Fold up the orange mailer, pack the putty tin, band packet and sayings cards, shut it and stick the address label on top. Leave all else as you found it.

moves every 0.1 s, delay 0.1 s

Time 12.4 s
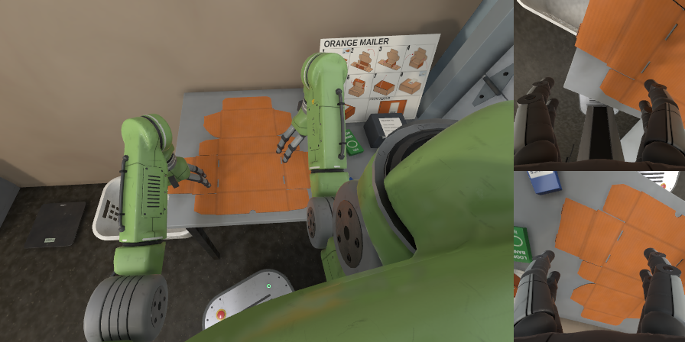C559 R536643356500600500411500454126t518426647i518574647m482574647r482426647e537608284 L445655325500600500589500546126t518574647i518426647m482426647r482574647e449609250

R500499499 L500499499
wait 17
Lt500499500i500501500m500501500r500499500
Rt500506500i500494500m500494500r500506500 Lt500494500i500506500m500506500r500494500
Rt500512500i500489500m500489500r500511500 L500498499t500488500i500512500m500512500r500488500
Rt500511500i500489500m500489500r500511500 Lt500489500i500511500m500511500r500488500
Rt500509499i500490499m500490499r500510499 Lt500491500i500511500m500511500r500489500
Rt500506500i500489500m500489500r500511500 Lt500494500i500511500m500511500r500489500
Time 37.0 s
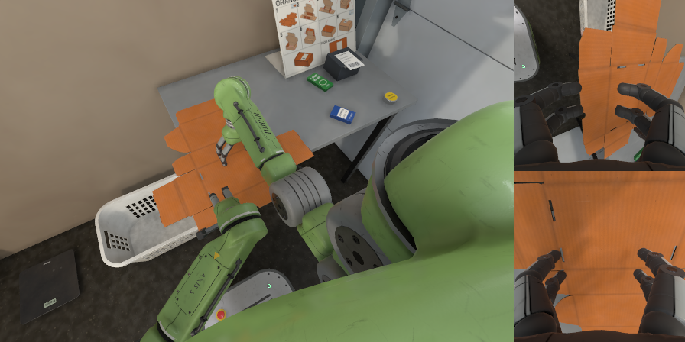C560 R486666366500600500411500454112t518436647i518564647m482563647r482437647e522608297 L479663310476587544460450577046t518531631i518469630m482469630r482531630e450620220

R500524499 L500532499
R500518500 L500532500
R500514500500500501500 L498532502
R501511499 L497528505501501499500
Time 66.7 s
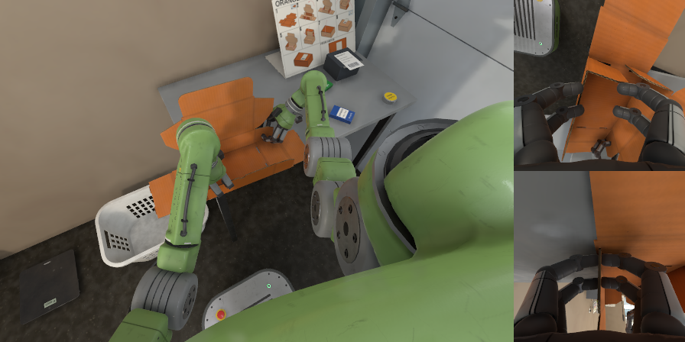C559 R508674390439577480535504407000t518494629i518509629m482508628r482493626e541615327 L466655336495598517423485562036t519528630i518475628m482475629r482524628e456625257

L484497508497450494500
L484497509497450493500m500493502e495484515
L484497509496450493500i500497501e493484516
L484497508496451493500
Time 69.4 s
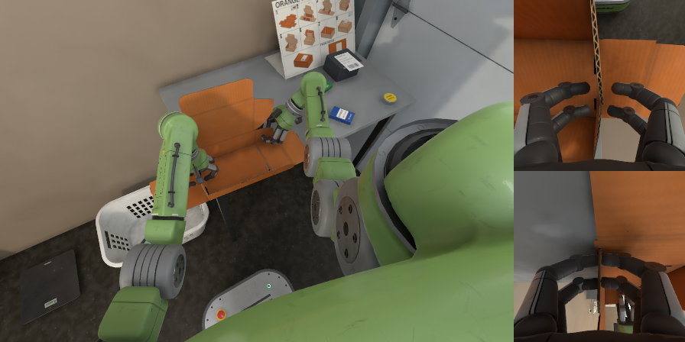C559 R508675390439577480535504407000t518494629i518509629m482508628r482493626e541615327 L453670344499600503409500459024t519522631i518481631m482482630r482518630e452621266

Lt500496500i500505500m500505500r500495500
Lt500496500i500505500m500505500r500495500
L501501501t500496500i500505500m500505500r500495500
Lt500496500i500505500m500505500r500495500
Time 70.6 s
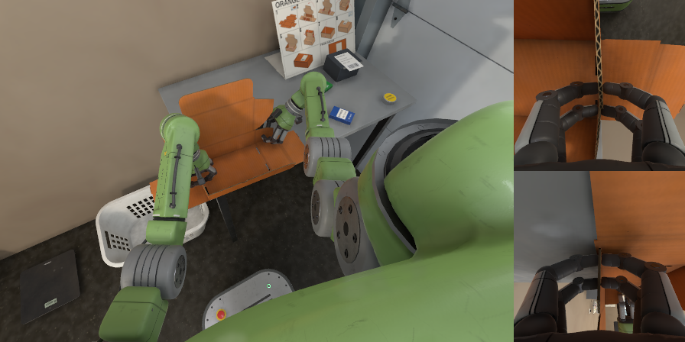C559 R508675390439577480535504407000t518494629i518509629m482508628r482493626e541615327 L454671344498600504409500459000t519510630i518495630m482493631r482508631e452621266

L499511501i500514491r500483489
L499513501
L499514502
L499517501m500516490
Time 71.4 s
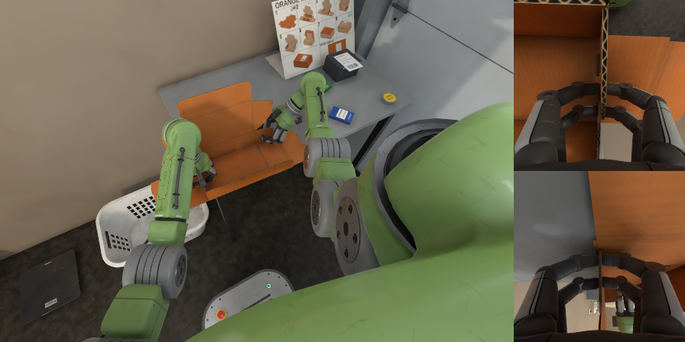C559 R508675390440577480535504406000t518494629i518509628m482508628r482493627e541615327 L453677346498600505409501459000t519509630i518495629m482493629r482508629e451623267

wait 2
Rt500510493i500486490m500481489r500514492
Rt500504498i500495497m500493497r500505498
Rt500499500i500501500m500499500r500500501
R500511497499500500500t500499500m500501500r500499500
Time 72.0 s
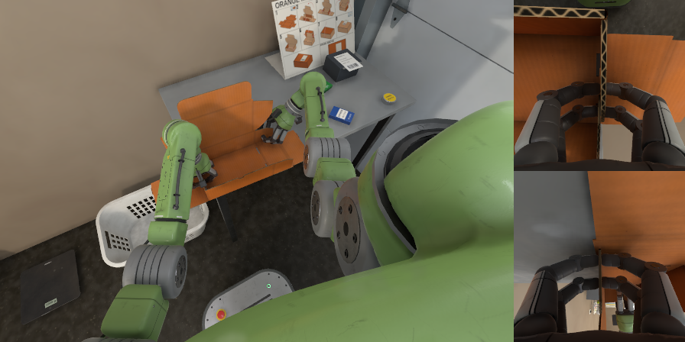C559 R508675390440577480535504406000t518494629i518509628m482508629r482493627e541615328 L453677346498600506409501459000t519509630i518495629m482493629r482508629e451623267

R499502499503501502500t500498500i500502501m500502500r500499499
R499497499508502503500t500497501i500503502m500503500r500498500 L500511497
R500492501512502503500t500492502i500507502m500506501r500494501
R503489502515502501500t500486501i500515502m500512501r500485502
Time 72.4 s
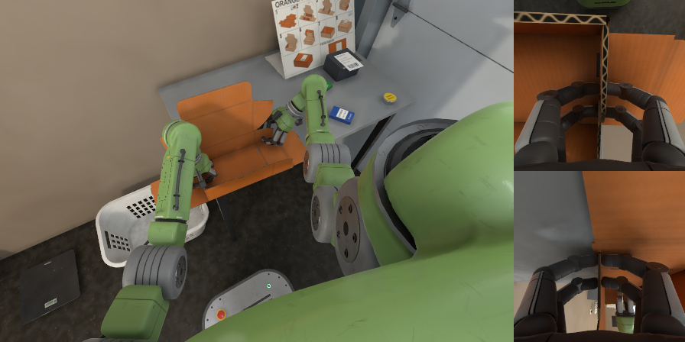C559 R508676389438577487533510406004t518491629i518511628m482510629r482490627e541620320 L453677345498600505409500459000t519509630i518495629m482493629r482508629e451623266

R507491502516501496500t500483502i500517501m500516501r500480502
R510495502516500492500t501484501i500515501m500516501r500483502
R511497503516500491500t501490501r500491501
R512498503516500490500
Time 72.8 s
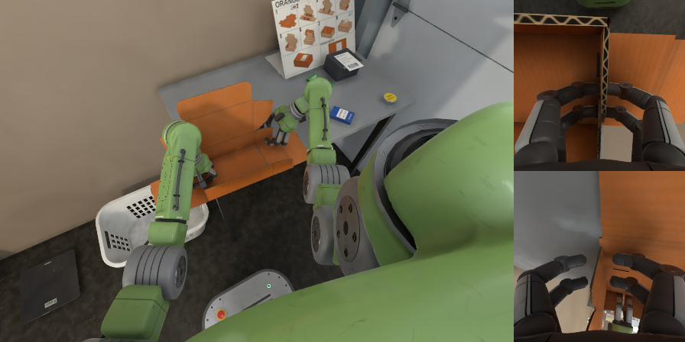C559 R511672391444582505534529410041t518472631i518528630m482527630r482471630e541626310 L453677345498600505409501459000t519509630i518495629m482493629r482508629e451623266

R511499496514500491500
R510499488511501492500
R507499479507501494500t500500499
R502500473
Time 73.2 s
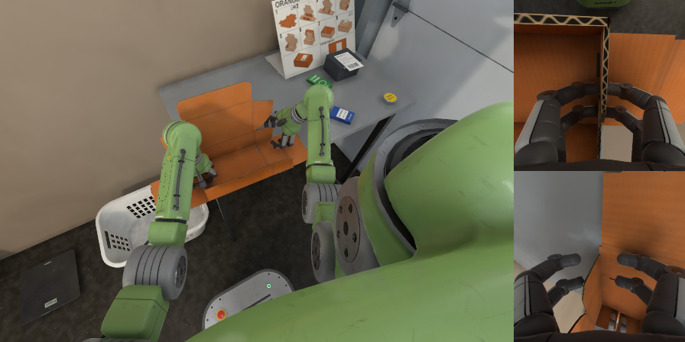C559 R516672389454586521537540417046t519469631i518531630m482530630r482470630e540632298 L453677345498600505409500459000t519509630i518495629m482493629r482508629e451623266

R495500470501501498500
R488501470
R480500473502501498500r500501500
R474501476503501498500
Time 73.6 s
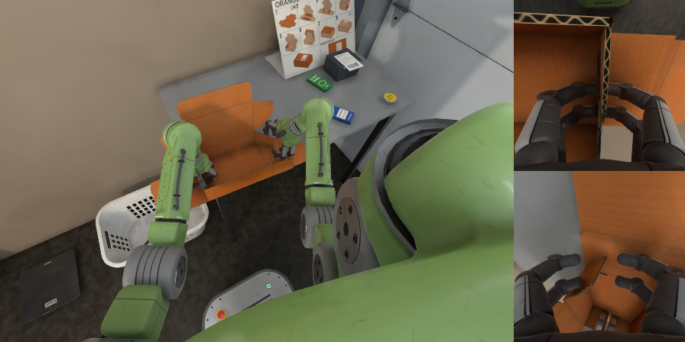C559 R514672377457587524537541417046t519469630i518531630m482530630r482469630e538635285 L453677345498600505409500459000t519509630i518495629m482493629r482508629e451623266

R470500481503501498500
R468501484503501498500
R469501489504501498500m500501500
R472501493505501498500
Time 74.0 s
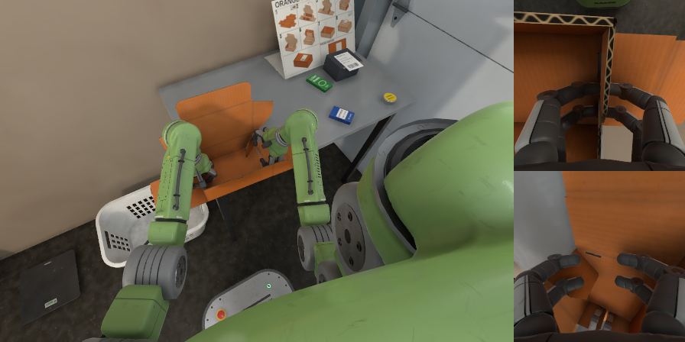C559 R502672370461587529537544418046t519469630i518531630m482530630r482470630e536637277 L453677345498600505409500459000t519509630i518495629m482493629r482508629e451623266

R478502498505501500500
R486501501504500500500r500499501
R496498498496500497500
R503490494489501493500
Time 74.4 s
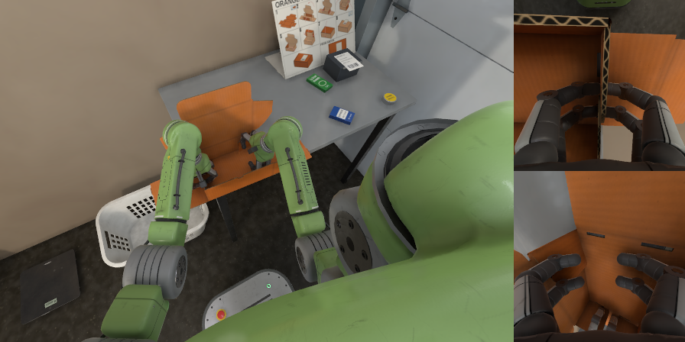C559 R495673369462586534536548420046t519469630i518531630m482531630r482470631e536637275 L453677346498600505409501459000t519509630i518495629m482493629r482508629e451623266

R509479493485501492500
R514468495485500492500r500500499
R522461499487499494500
R531462504489499496500
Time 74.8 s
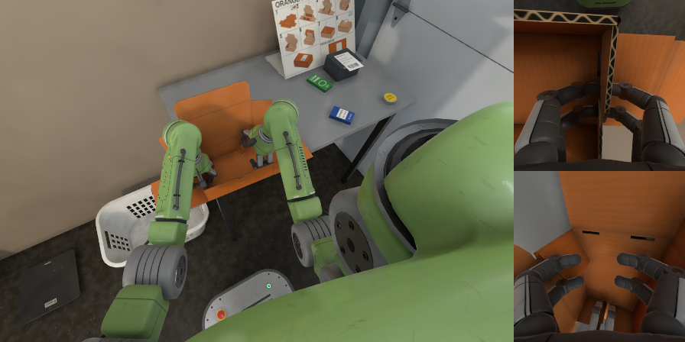C559 R498665367471594519539530413045t519469630i518531630m482529630r482469631e533632284 L453677345498600505409501459000t519509629i518495629m482493629r482508629e451623266

R541478510491500496500
R549495515493500496500
R554506517494500496500
R553511514495500496500
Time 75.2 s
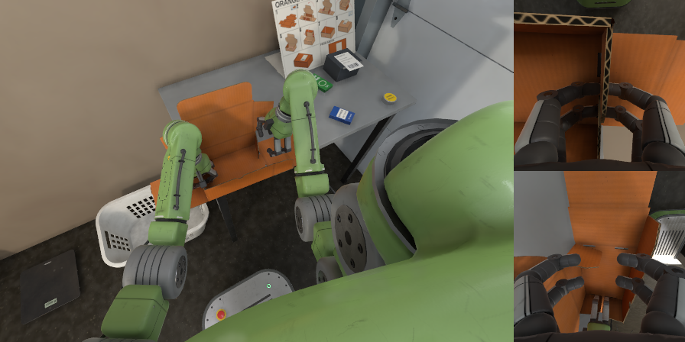C559 R514656370475597507540517410046t519469630i518531630m482531630r482469630e535623294 L453677345498600505409501459000t519509629i518495629m482493629r482508629e451623266

R545520503498500497500
R535529491501500498500e509521489 Le500501500
R523531481502500499500 Le499504502
R510528478502500500500
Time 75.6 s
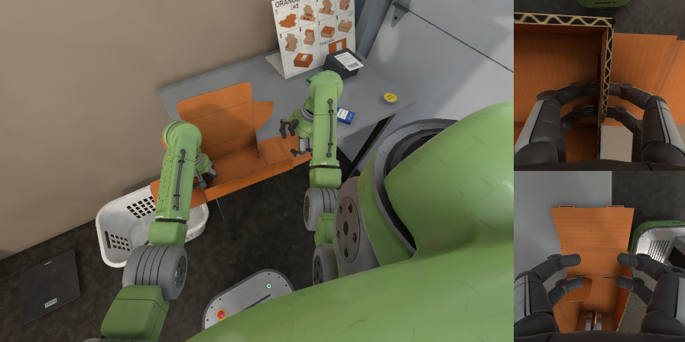C559 R533663371478598504541512410046t519469630i518531630m482531630r482469630e540625296 L453677345498600505409500459000t519509629i518495629m482493629r482508629e451622265

R493517481
R478508487
R473501500498500500500
R474499512497500502500
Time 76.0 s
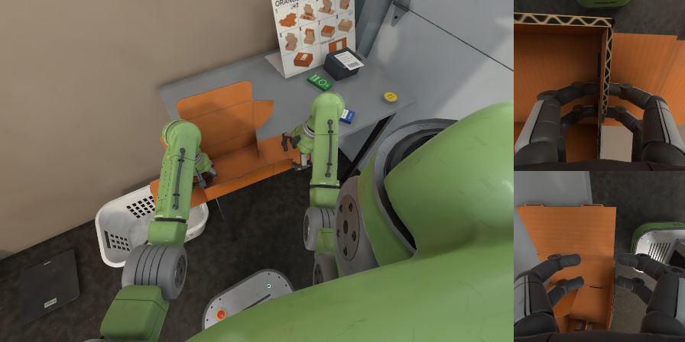C559 R530671364478597505541514410046t519469630i518531630m482531630r482469630e538631288 L453676345498600505409500459000t519509630i518495629m482493629r482508629e451622266

R474498518497500501500
R472498517497500501500m500499500
R468496509502500502500
R466494502506500503500m500498500
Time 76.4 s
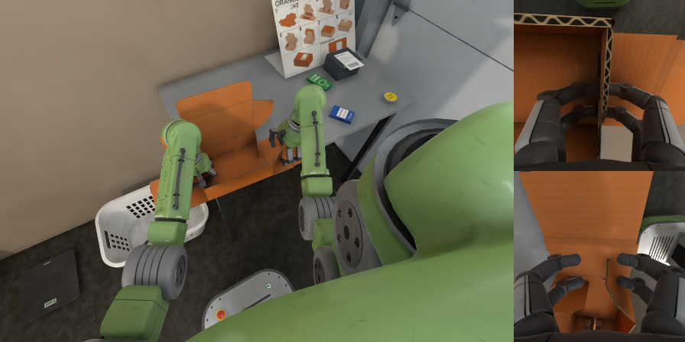C559 R519670371477597500541510409046t519469630i518531630m482533631r482469630e536628295 L453676345498600505409500459000t519509630i518495629m482493629r482508629e451622266

R465496494
R465498490501500500500m500497500
R467500487499501498500
R469501486499501497500r500499501
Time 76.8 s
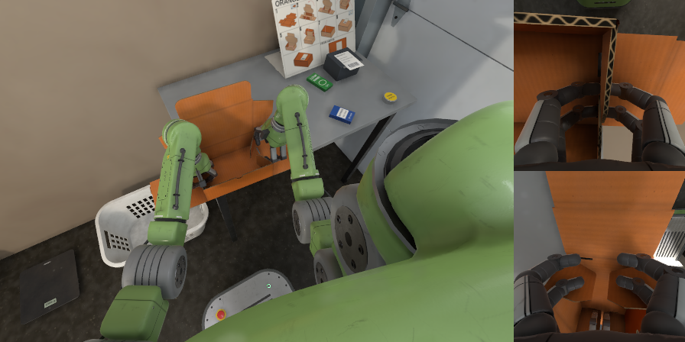C559 R507669369475597505541516410046t519469630i518531630m482531631r482470630e533629293 L453676345498600505409500459000t519510630i518495629m482493629r482508629e451622266

R476501486500501497500
R486498488501501498500m500501500r500498501
R495488496504501498500
R501477504507501497500m500502499
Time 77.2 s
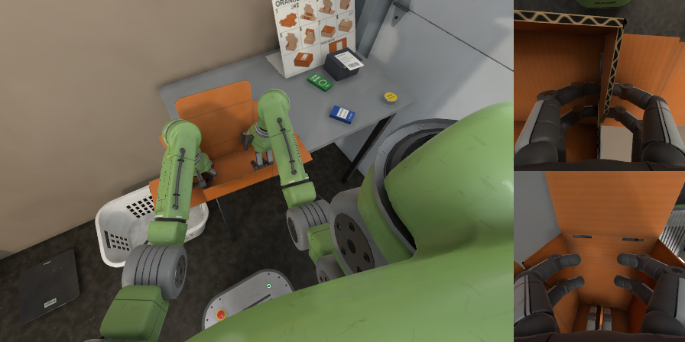C559 R498669364478597505541514410046t519469630i518531630m482529631r482470631e531629290 L453676345498600505409501459000t519510630i518495629m482493629r482508629e452622266

R504468506504504495500m500502499r500498500
R505467504499508494500m500502500r500499500
R505475503496518495500r500500499
R505486502496527497500
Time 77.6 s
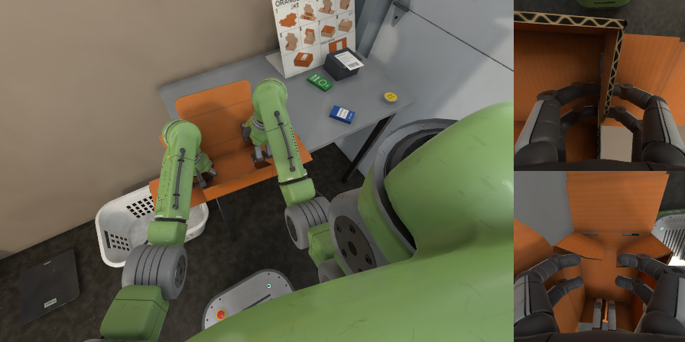C559 R499658366485598511536516408046t519469630i518531630m482530630r482469631e530625291 L453677345498600505409500459000t519510630i518495629m482493629r482508629e451622266

R505494501495535499500
R505497501495539500500
R505498501495542500500r500500501
R506499501495545500500
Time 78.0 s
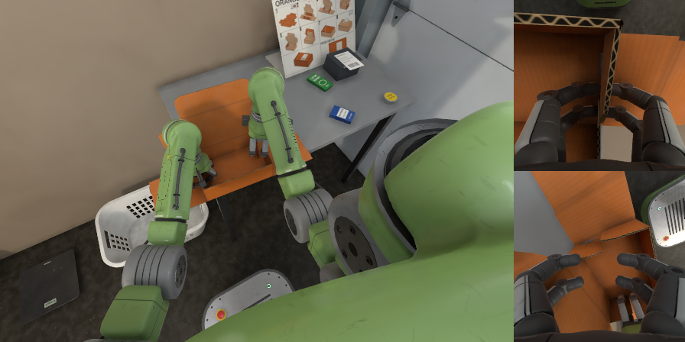C559 R501654367492599510492509401046t519469630i518531630m482531631r482469630e529620293 L453677345498600505409500459000t519510630i518495629m482493629r482508629e451622266

R506500501495546500500e499491504
R506500501495546500500
R505500501496545500500
R505500501496542500500
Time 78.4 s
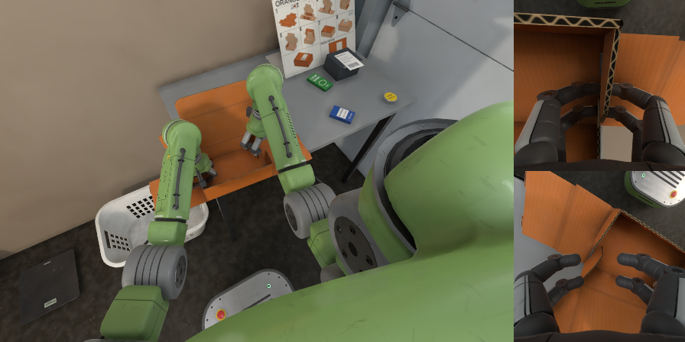C559 R504654367497600506433503426046t519469630i518531630m482531631r482469631e529615294 L453677345498600505409500459000t519510630i518495629m482493629r482508629e451622266

R503500500497528500500
R502500500499512500500
hold
hold
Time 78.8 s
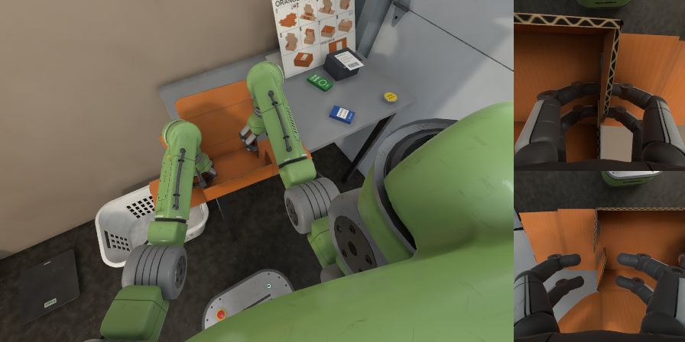C559 R506654367499600503409500459046t519469630i518531630m482531631r482469631e529612295 L453677345498600505409500459000t519510630i518495629m482493629r482508629e451622266

hold
hold
hold
R499500500
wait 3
R499514500t500506500i500496500m500495500r500505499 L500507496t499486491i500520485m500522486r500478486
R499528499 L500505496t499485490i500521483m500523484r500477484
